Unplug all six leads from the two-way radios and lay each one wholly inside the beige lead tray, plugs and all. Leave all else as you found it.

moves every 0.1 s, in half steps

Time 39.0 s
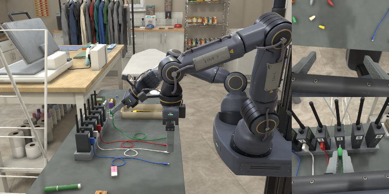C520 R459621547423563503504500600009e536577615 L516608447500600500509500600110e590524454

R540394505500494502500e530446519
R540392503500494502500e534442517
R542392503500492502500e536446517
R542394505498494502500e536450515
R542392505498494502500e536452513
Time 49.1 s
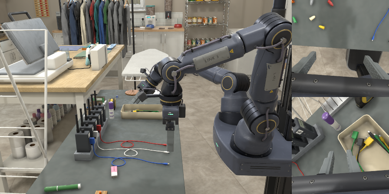C520 R481631597436577501546537581028e568594656 L516608447500600500509500600110e590525454

R462500395520482508500e409490434
R464500395520482508500e412492428
R464500393520482508500e416492420
R462500395520482508500e422494414
R462500397520482508500e430494410
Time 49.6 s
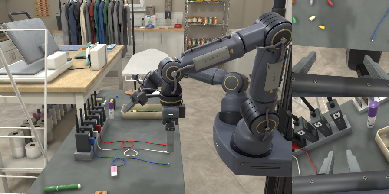C520 R469632567430571505528522593028e546591637 L516608447500600500509500600110e590524454

R464500395520482508500e438492407
R464498395520482508500e444496403
R462498393520482508500e450500399
R460500399520482508500e458502399
R460502411518484506500e470500411
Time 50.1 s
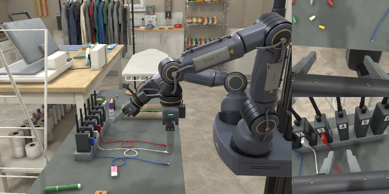C520 R458632539425566506512505599028e532590611 L516608447500600500509500600110e590524454

R456504429514486506500e476506421
R451510461e485514446
R448514487502498502500e491520468
R448516501
R458512505
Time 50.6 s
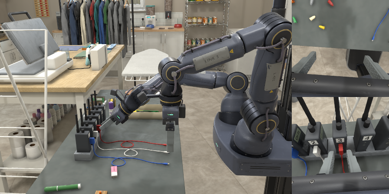C520 R447635532424564506508499600028e528593597 L516608447500600500509500600110e590524454

R476506505
hold
R502498504
R502498504500500500472
hold
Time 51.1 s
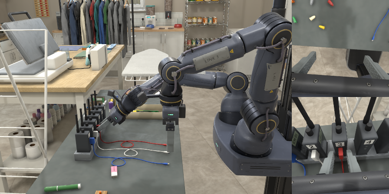C520 R443636532424565506508499600028e527594596 L516608447500600500509500600110e590524454

hold
hold
hold
hold
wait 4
R518498500
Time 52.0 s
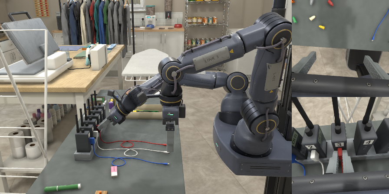C520 R443636532424565506508500600009e527594596 L516608447500600500509500600110e590524454

R532498497
R546492497
R550482497
R542456501498502500500e506478516
R536432505500506502500e506468506
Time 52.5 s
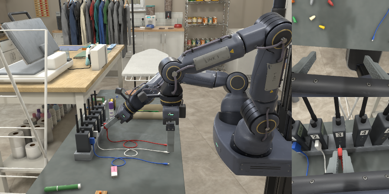C520 R452632531423564506508500600009e528590600 L516608447500600500509500600110e590524454

R538410507500508502500e510452504
R540396505502508502500e512444498
R542388505502508502500e516440498
R542390507500508500500e518438496
R540390507500508502500e520440496
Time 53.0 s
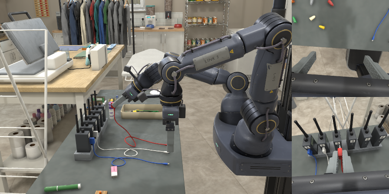C520 R462607533423563512515500599009e532576600 L516608447500600500509500600110e590525454

R542390507500508502500e520444490
R542392507502508502500e522446488
R540390509502508502500e524444485
R534390513500510502500e526446485
R528390517500510502500e528448485
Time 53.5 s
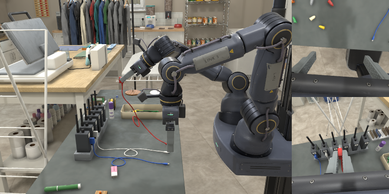C520 R472579535423562518522499598009e538561597 L516608447500600500509500600110e590524454

R519404524502510504500e524458485
R507422530502512504500e526458491
R491438538500514504500e528460495
R479446546500514504500
R469460553502514504500
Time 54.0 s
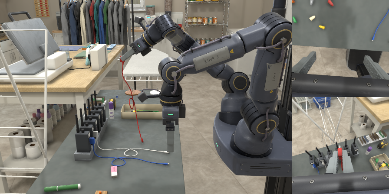C520 R473560542424560526531499595009e545551595 L516608447500600500509500600110e590524454

R467470557502514504500
R471476561502512504500
R478476569500512504500
R486474574500512504500e509498530
R490474582502512504500e511498536
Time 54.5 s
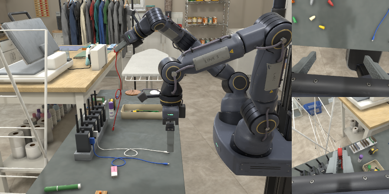C520 R465552559426557536543499590009e547549599 L516608447500600500509500600110e590524454

R496472590502510504500e517494544
R502472596500510504500e525492549
R508472598500510502500e527492551
R512474592502508502500e527492547
R512478582502508502500
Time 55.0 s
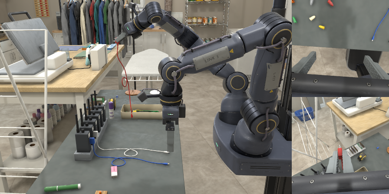C520 R465545583428555543551499586009e553547612 L516608447500600500509500600110e590524454

R512480574500508502500
R512480568500506502500
R511482562500504502500
R511486554500504500500e517500524
R509486546500504500500e510502518
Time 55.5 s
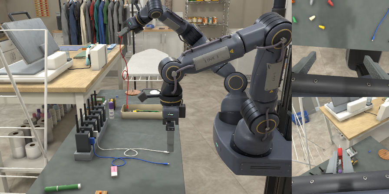C520 R467542599429554546555500584009e560546620 L516608447500600500509500600110e590524454

R507488540500504502500e508500514
R507488534500504502500
R507492526
R504494518502502500500
R502498510
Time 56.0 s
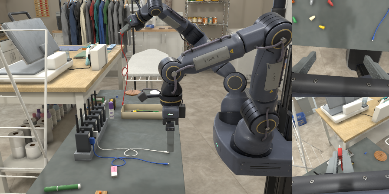C520 R468539608431553548557500582009e563545623 L516608447500600500509500600110e590524454

R502498504
hold
hold
hold
hold
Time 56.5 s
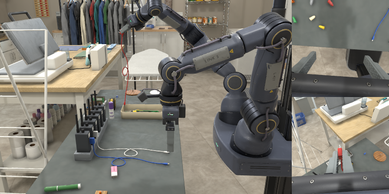C520 R468539608431553549557499582009e563545623 L516608447500600500509500600110e590524454

hold
hold
hold
hold
hold
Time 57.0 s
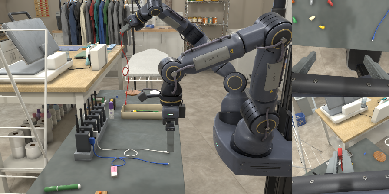C520 R468539608431553549557499582009e563545623 L516608447500600500509500600110e590524454

hold
hold
hold
hold
hold
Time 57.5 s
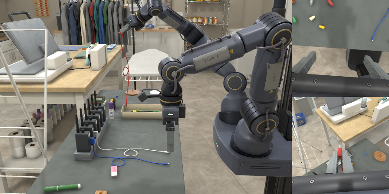C520 R468539608431553549557499582009e563545623 L516608447500600500509500600110e590524454

hold
hold
hold
hold
hold
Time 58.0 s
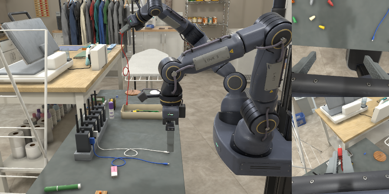C520 R468539608431553549557499582009e563545623 L516608447500600500509500600110e590524454

hold
R504502498
R502526492498498500500
R500556486498498498500
R500586480496496496500e493528528
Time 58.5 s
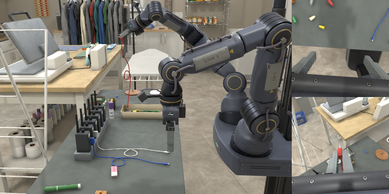C520 R468547606431554548556500583009e563546625 L516608447500600500509500600110e590524454

R503602474496494496500e491532530
R515610470502494494500e495530528
R527608467508494492500e494522520
R537604467512494492500e496518516
R543604473510492492500e498518518
